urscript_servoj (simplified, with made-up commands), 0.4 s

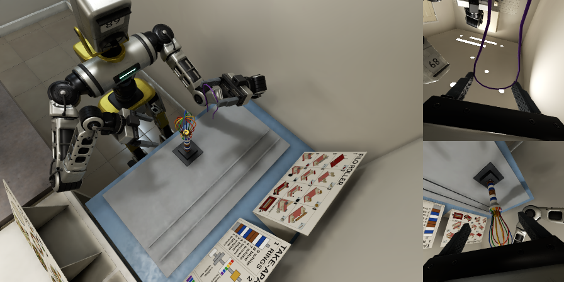R joints 54 39 -23 139 83 -96 19, 346 -85 279, 35 62 -70, -87 50 0, 100. L joints 59 -1 12 79 111 -94 -41, 473 88 469, -22 -91 35, 97 -21 7, 80. Torso joints 462. Base. Camera 734 -232 984, -26 35 -90, 72 69 6
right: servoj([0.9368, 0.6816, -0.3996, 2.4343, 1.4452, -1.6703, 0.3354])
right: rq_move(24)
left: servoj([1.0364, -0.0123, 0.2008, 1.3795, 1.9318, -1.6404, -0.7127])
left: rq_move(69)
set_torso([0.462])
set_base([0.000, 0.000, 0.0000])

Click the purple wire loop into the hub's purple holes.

left: servoj([0.9795, -0.1367, 0.1627, 1.5209, 1.9633, -1.5887, -0.6686])
left: rq_move(92)
set_base([0.000, 0.000, -0.0001])
